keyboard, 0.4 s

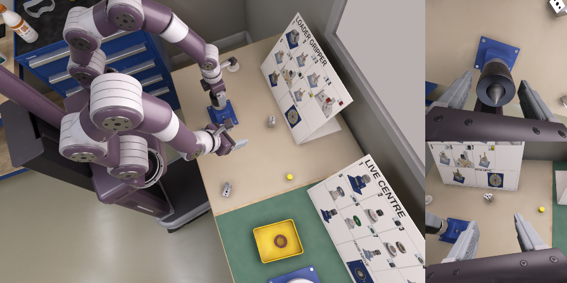R -46 830 354, 55 73 41, 60 0 -80, 62. L -120 906 562, 0 100 0, 41 0 -91, 80. Base. Camera 1085, -14 92 37, 99 15 0

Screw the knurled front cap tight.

L> a11 r60 w19 q3 l5
